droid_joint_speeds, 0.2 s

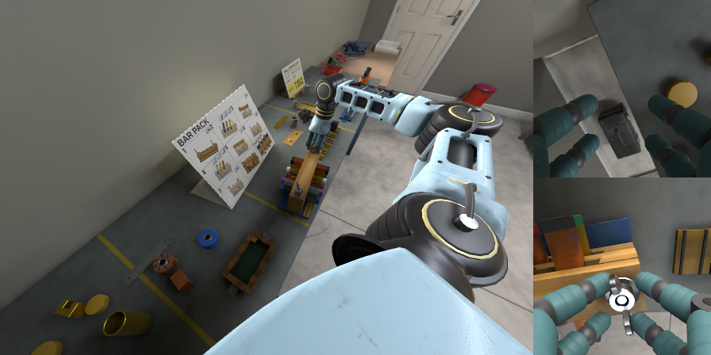R joints 92 82 -96 86 90 -87 72, 442 -510 132, -1 0 -100, 37 -93 0, 16, tips 19 -14 130, 19 18 131, -19 14 130, -19 -18 131. L joints 69 91 -64 96 91 -94 96, 401 510 181, 0 0 -100, 1 -100 0, 38, tips 19 27 131, 19 -26 131, -19 -27 131, -19 27 132. Torso joints 734. Base. Head -35 50. Camera 117 -45 580, 53 -38 -76, -58 -81 0

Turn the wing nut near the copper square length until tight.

[0.01, 0.01, 0.10, -0.01, 0.03, -0.09, -0.60, 0.88, 0.000, -0.007, 0.001, 0.000, 0.000, 0.000, 0.000, 0.007, 0.003, 0.000, 0.000, 0.000, 0.00, 0.01, 0.00, 0.00, 0.00, 0.00, 0.00, 0.66, 0.000, 0.000, 0.000, 0.000, 0.000, 0.000, 0.000, 0.000, 0.000, 0.000, 0.000, 0.000, 0.001, 0.000, 0.000, 0.00, 0.00, 0.00]
